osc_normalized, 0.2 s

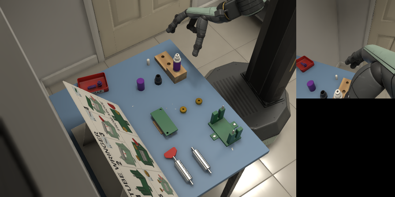R 517 143 186, 55 12 -83, 22 -97 1, 115, tips 20 -13 147, 31 125 149, 8 126 150, -13 49 79. Base. Camera 900 868 1036, -17 -53 -83, -93 37 -4

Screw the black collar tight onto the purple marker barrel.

[0.004, 0.000, 0.000, 0.000, 0.000, 0.007, -1.00, 0.000, 0.007, 0.003, 0.000, 0.000, 0.000, 0.000, 0.000, 0.000, 0.000, 0.000, 0.000, 0.000, 0.000, 0.000]
